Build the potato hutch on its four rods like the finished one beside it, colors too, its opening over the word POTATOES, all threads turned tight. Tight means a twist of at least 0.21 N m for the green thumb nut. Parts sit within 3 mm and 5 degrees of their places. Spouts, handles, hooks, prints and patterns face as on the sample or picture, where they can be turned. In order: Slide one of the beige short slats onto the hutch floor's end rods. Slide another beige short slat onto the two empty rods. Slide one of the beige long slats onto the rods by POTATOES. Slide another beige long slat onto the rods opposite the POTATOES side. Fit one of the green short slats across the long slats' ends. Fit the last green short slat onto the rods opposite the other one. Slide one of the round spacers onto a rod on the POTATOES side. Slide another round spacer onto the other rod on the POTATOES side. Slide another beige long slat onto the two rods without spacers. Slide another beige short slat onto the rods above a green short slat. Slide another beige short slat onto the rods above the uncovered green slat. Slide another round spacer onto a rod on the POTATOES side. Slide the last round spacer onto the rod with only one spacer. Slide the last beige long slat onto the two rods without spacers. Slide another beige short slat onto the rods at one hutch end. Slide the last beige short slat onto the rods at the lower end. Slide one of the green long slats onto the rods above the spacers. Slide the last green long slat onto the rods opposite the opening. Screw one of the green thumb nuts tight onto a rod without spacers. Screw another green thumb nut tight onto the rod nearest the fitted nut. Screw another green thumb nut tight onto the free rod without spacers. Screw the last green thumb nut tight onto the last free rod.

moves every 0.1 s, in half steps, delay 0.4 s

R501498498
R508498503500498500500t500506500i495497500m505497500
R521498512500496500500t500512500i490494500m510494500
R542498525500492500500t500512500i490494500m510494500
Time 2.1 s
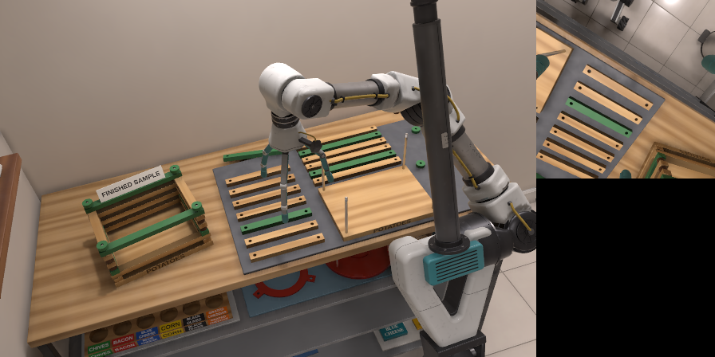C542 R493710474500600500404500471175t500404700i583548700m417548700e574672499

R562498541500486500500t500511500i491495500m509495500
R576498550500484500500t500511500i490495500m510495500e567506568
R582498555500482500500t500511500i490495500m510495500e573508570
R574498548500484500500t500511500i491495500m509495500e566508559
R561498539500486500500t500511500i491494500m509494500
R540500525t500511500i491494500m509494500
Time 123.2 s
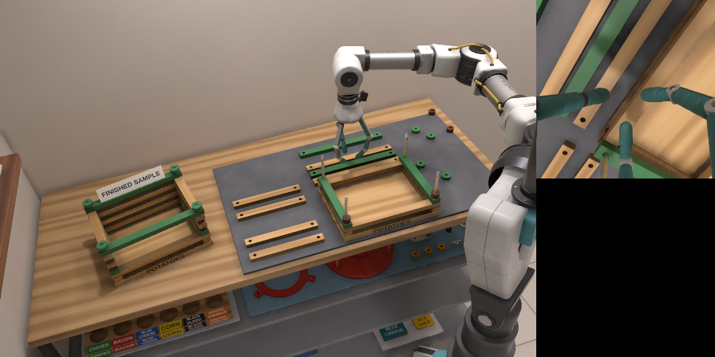C542 R537757558501600499531499405039t500474699i522513700m478513700e625691562

R505520527
hold
hold
hold
R499510497
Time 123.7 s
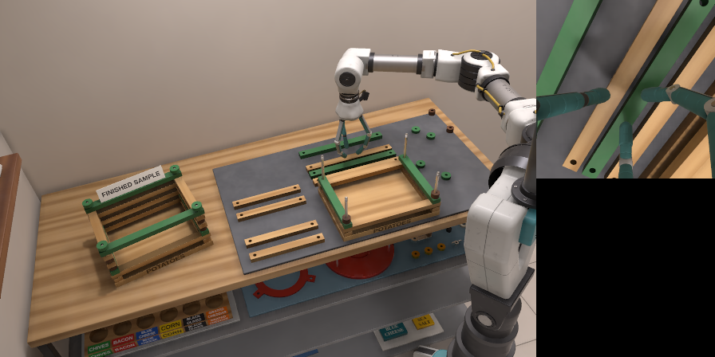C542 R540770579501600499526499403039t500474699i522513700m478513700e627696562

R499522497
R499532496
R501532498e503510499
R501528498
R501524498
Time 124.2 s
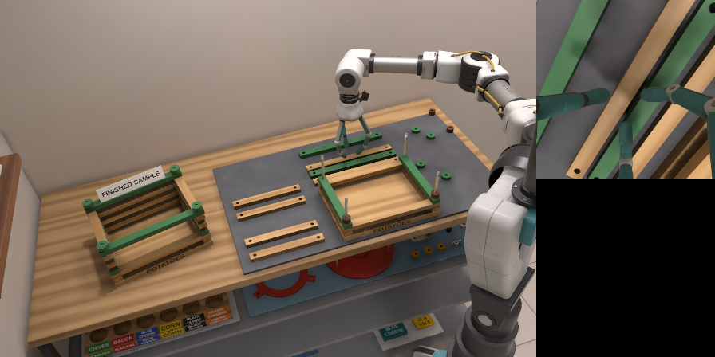C542 R540772581500600500526500403039t500474699i522513700m478513700e627696562

R501524498
hold
Ri500502500m497500502
Rm496500503
Ri500503500m495500503
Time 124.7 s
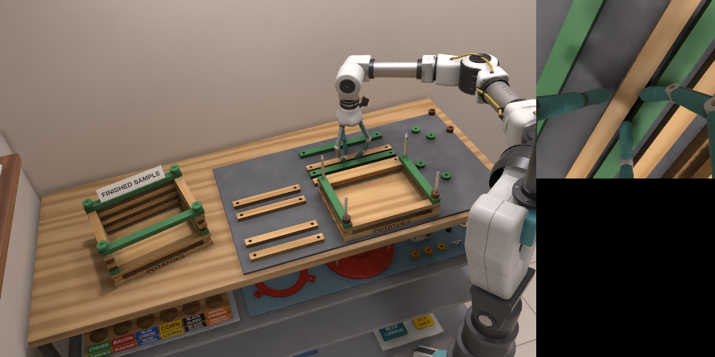C542 R539776580499600500526500403037t500474699i522512699m480513698e627698562

R505518498503502499500m494500504
Ri500504501m494500505
Rm493500505
R505518498501500496500m493499505
Rt500504500i495500500m499498503
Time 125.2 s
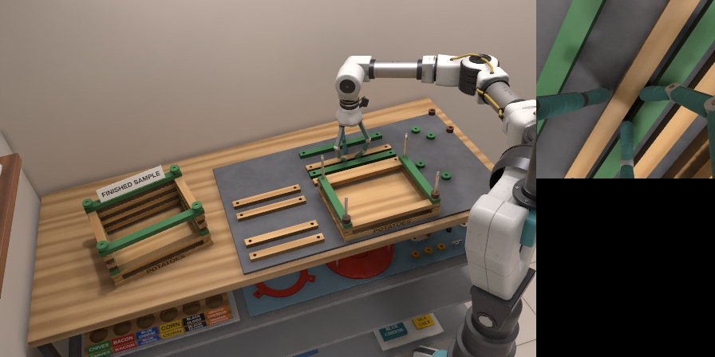C542 R539776580499600499526500403037t500474699i522511699m480513697e627698562

Ri495499500m500498502
Rt500504500i495499500m501498502
Rt500504500i495499500m501499502
Rt500499500i500503500
Rm504497500
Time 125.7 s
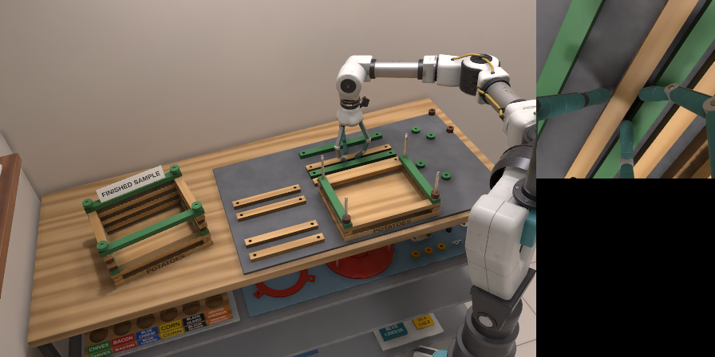C542 R539776580498600499526499403034t500476699i521510699m481512698e627698562

Rm504497500
Rm505497500
Rm505497499
Rt500501500m505496499
Rm505496499
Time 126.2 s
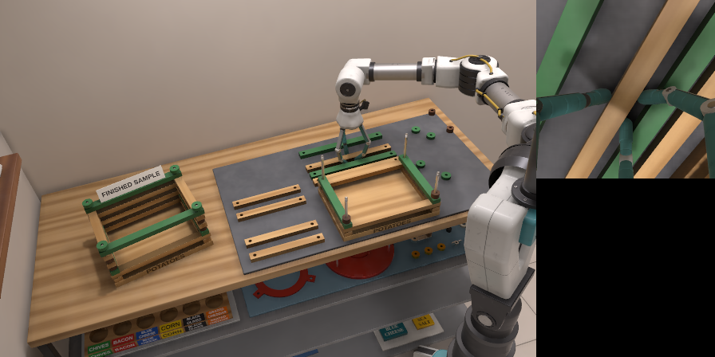C542 R540779580500600500526500403031t500476699i518511699m483511700e627699562

hold
Rt500501500m504496500
Rm504496500
Rm505496499
Rm506495499
Rm506495499
hold
Rm506494499
Rt500503499i499499500m503496498
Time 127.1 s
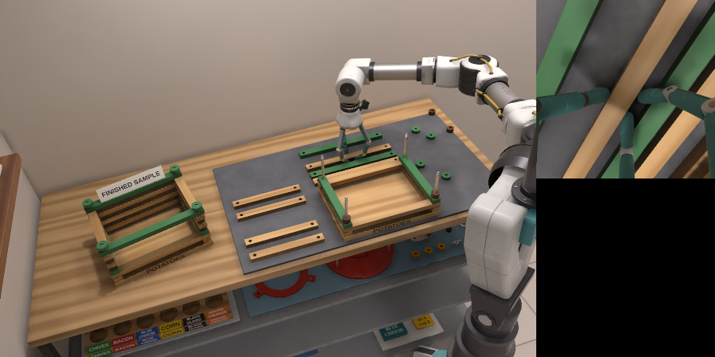C542 R540779580500600500526500403028t500474700i519511699m490508700e627699562

Rt500506498i496498499m506494497
hold
R501490498
R501474498
R500450494
R503424486
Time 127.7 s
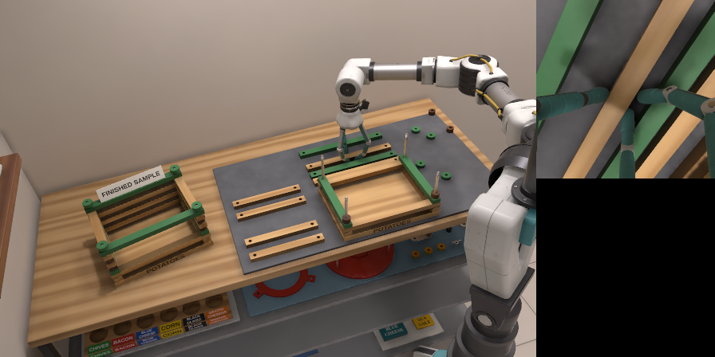C542 R540779580500600500525500403025t500473700i518510699m493507700e627699562

R506406472
R510394455
R514392441
R515390435500500500500
R515390433499500502500
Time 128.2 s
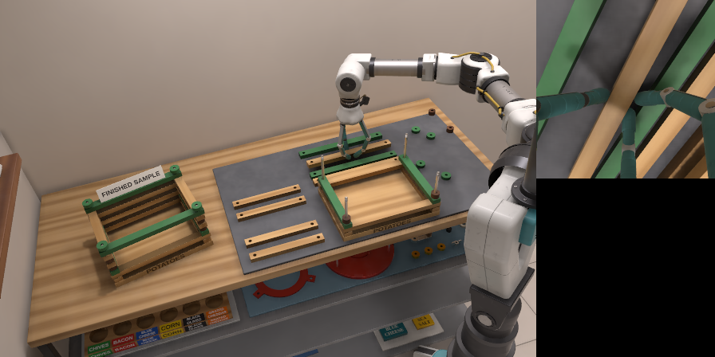C542 R540773580500600500525500403023t500474699i515509698m494507700e628696562

R516390431
R518400426e513462498
R521414416e513468498
R520436414e513474498
R519462422
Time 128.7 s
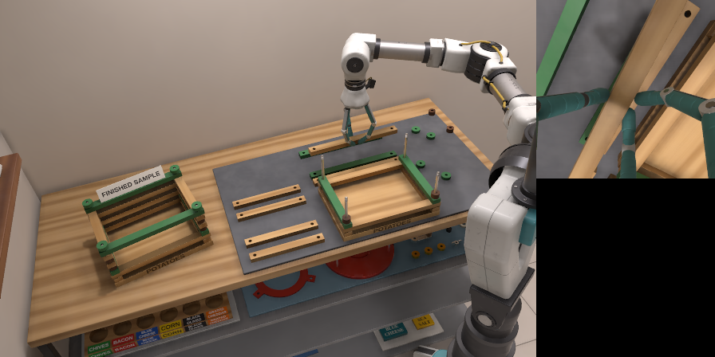C542 R542751569499600500525500403022t500474699i515509698m495507700e631688563

R514480441
hold
hold
R500496494497500501500
hold
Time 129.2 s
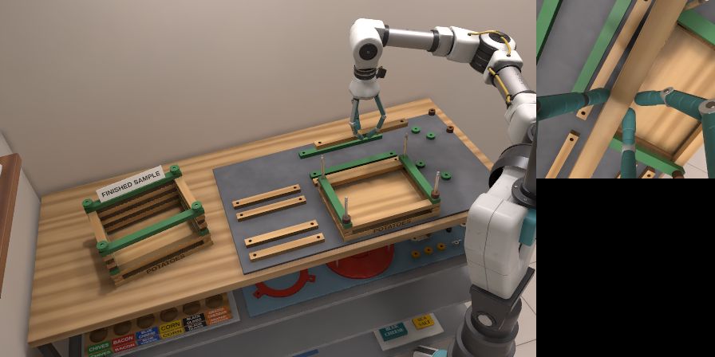C542 R547735553498600500525501403022t500474699i515509698m495507700e634682562

hold
hold
hold
hold
hold
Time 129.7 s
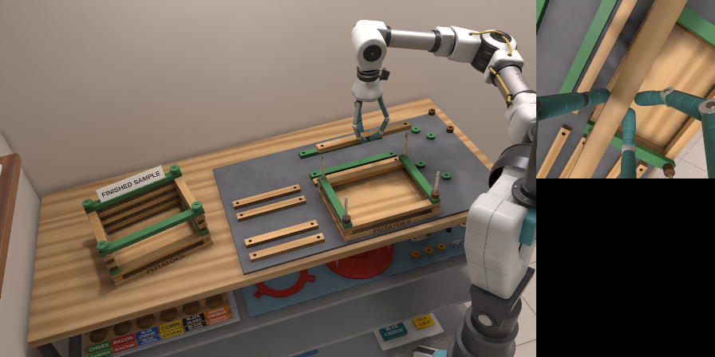C542 R548734549498600499525500403022t500474699i515509698m495507700e634682562

hold
R499506496501504496500
R500512494502506494500
R500518494501508492500
R500518494500508494500
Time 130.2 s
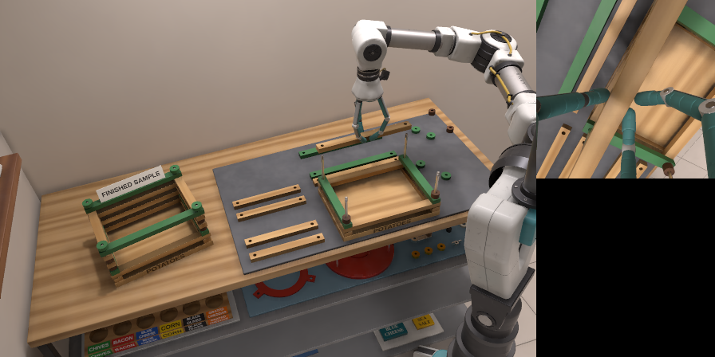C542 R547734549498600499525499403022t500474699i515509698m495507700e634682562

R500518494499508496500
R499516496
R499516496
R499516496
R501518496
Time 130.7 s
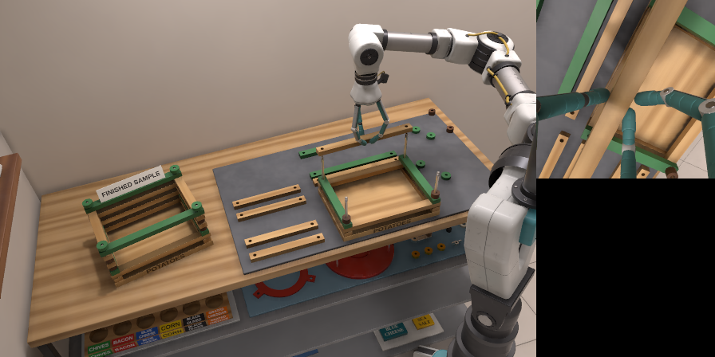C542 R548737549502600499522499402022t500474699i515509698m495507700e632682562

R501520498
R501514498
hold
hold
R499498496
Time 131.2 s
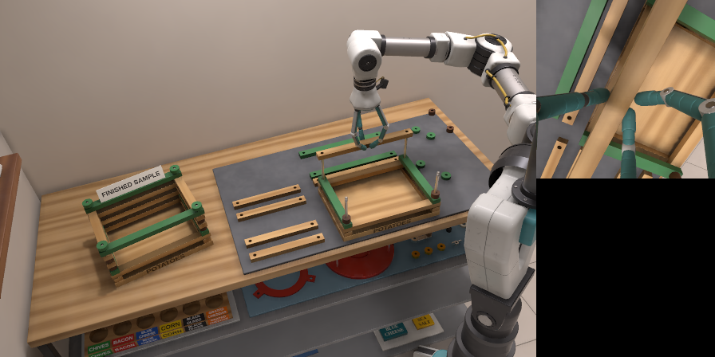C542 R548741549502600499519498402022t500474699i515509698m495507700e632684562

hold
hold
R501520496
R501546496
R501576496
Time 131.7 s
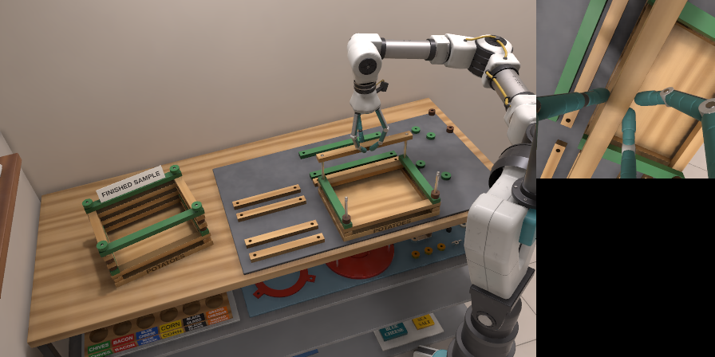C542 R548743549502600499519499402022t500474699i515509698m495507700e632685562

R499588497
R499582497
R499562497
R499536496
R501516496
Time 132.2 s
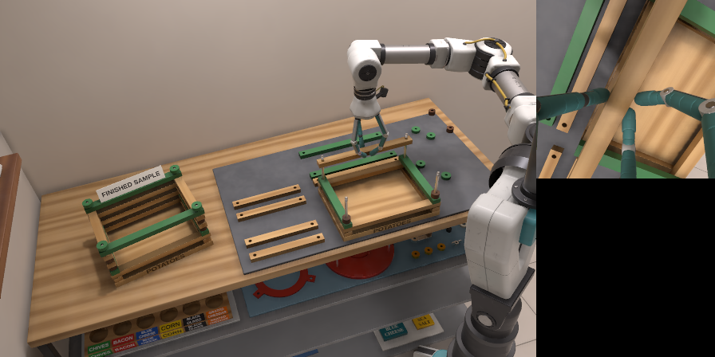C542 R548749549502600499519499402022t500474699i515509698m495507700e633688563

hold
hold
Rm503494498
Rt500503499i502501500m498497498
Rt500501500i506503501m489502500
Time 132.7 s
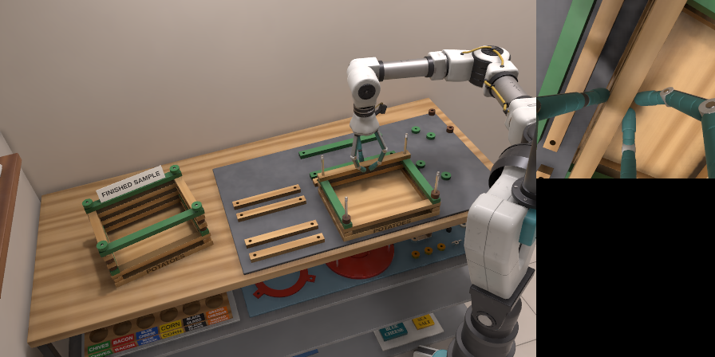C542 R548762549503600499519498402022t500474699i515509698m495507700e634693562

Rt500499500i508504501m483505500
Rt500498500m483506500
Rm487505499
Rm496502500
Ri501501500
R499492497
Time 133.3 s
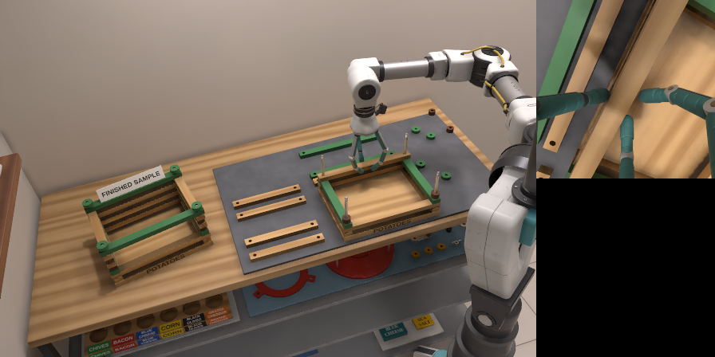C542 R548762549502600499519499402035t500473699i521512699m482511700e634693562

R499476497m501499500
R493454495
R474428489e470468500
R449408482500498500500e448460498
R424400475e417456494
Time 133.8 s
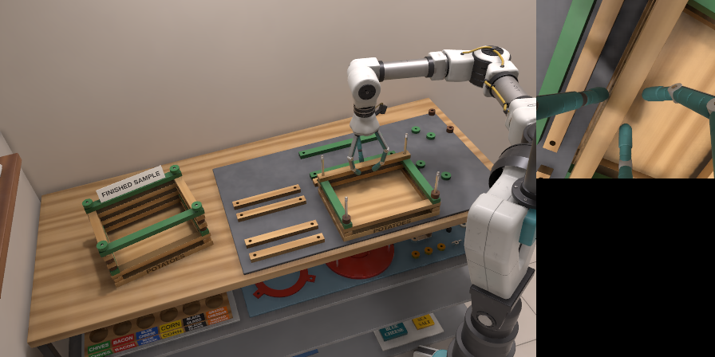C542 R548762549502600499519499402043t500472699i524514699m475514700e634693562

R408402472502498501500e407456488
R395416467502498501500
R384432463
R374458460502496501500
R370482460501496503500
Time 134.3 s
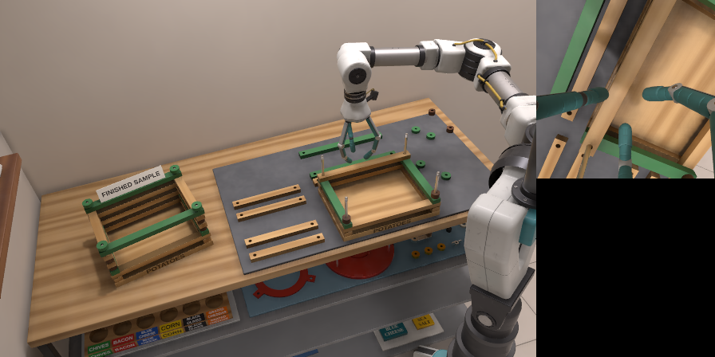C542 R539746546502600499520498402043t500472699i524514699m476514700e626687562

R372512461
R377536463501498503500
R387564464501498503500
R397584468
R404596470501496504500
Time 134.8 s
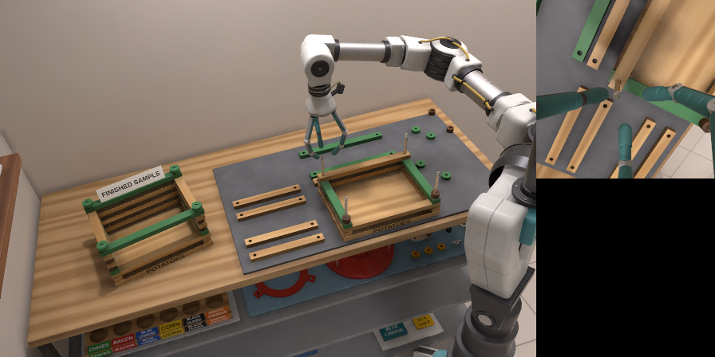C542 R514736539502600499522499403043t500472699i524514699m476514700e601680556

R410600472
R412602473
R415598472
R427584474501498503500
R443564480
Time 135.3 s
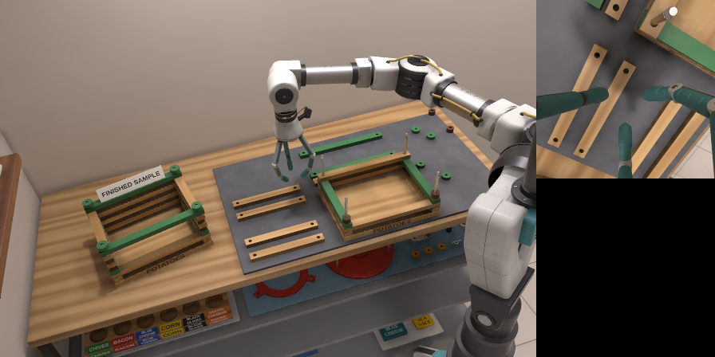C542 R491751533501600499524499403043t500472699i524514699m476514700e579685546

R466538488
hold
R497504497
hold
hold
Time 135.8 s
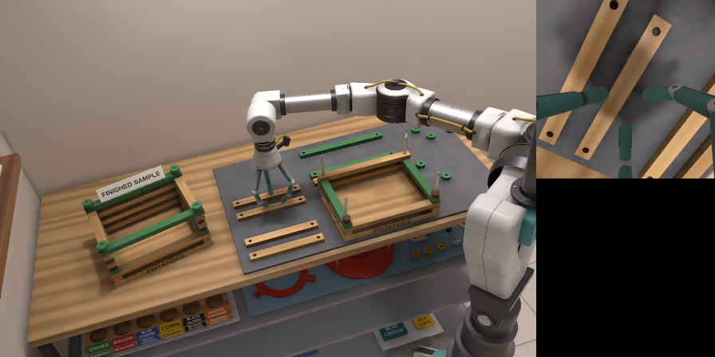C542 R475769528501600499525499403043t500472699i524514699m476514700e565694534

hold
R501510498
R501524498
R501534498
R499534496
R499530496502500501500
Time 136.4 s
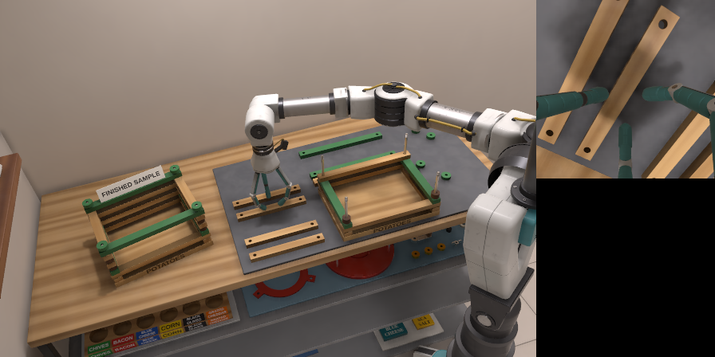C542 R474771528500600500525500403043t500472699i524514699m476514700e563695532

R501526496
hold
R501506498
hold
hold
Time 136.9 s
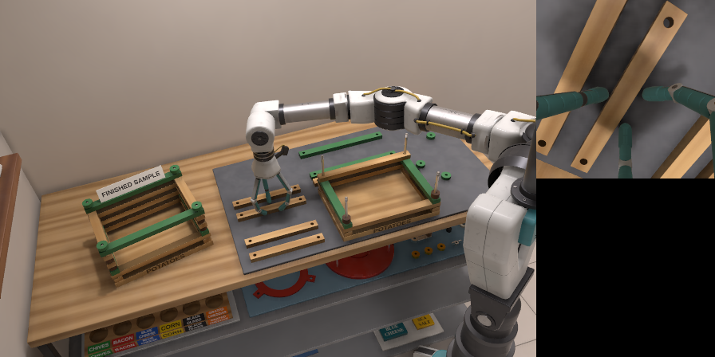C542 R474777528500600500525500403043t500472699i524514699m476514700e563698531

R501498496
hold
Rt500504500i496498500m505498500
hold
Rt500504500i496498500
Rt500504500i496498500m504497500
Rt500505500i496498500m504497500
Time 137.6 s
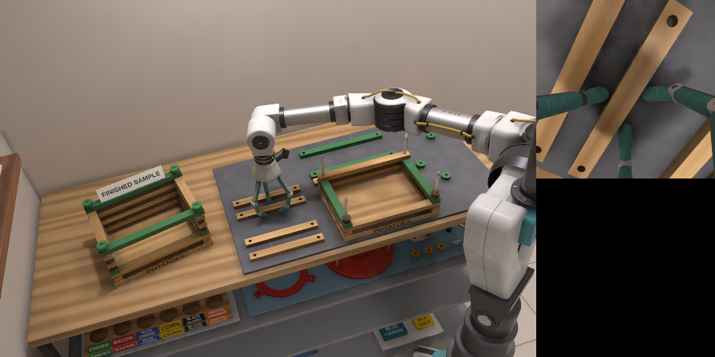C542 R474779528500600500525500403043t500472699i524514699m476514700e563700531

Rt500499500i496498500m504497500
Rt500499500i501500500m505497500
Rm505496500
Rt500503499i499498499m502498499
Rt500505499i495497499m502497498
